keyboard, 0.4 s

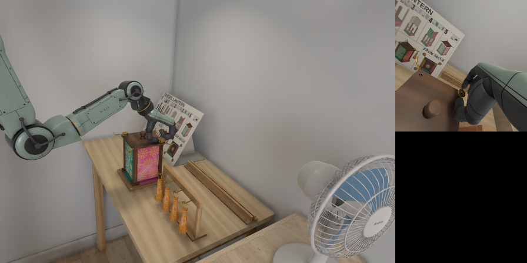R -102 467 964, 4 100 1, 90 -4 44, 16, tips 22 31 129, 23 81 130, 8 52 88, -14 48 78. Base. Camera 660, 4 39 92, 99 -10 0

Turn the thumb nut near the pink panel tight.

> d1 r1 w1 q27 x1 middle 0 0 1 ring 0 0 1
